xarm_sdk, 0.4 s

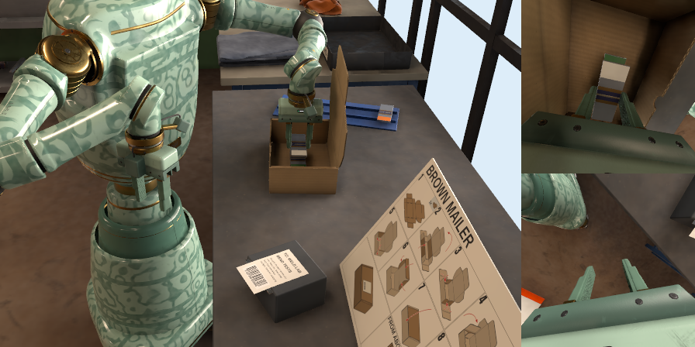R 350 -300 161, 0 -1 -100, 100 0 0, 50. L 421 189 64, -1 0 -100, -87 -49 1, 40. Base. Camera 972 -937 794, -43 72 -55, 86 51 0
right.set_servo_cartesian([349.6, -300.5, 161.0, 179.7, 0.8, 90.0])
right.set_gripper_position(385)
left.set_servo_cartesian([421.0, 188.7, 64.1, 179.5, 0.2, -60.8])
left.set_gripper_position(305)
base.move(0.0, 0.0, 0.0)

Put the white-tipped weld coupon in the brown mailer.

right.set_servo_cartesian([349.3, -300.2, 161.2, 179.7, 0.7, 90.0])
left.set_servo_cartesian([423.0, 183.8, 31.0, 179.9, -0.1, -60.8])
left.set_gripper_position(390)
base.move(0.1, 0.0, 0.0)
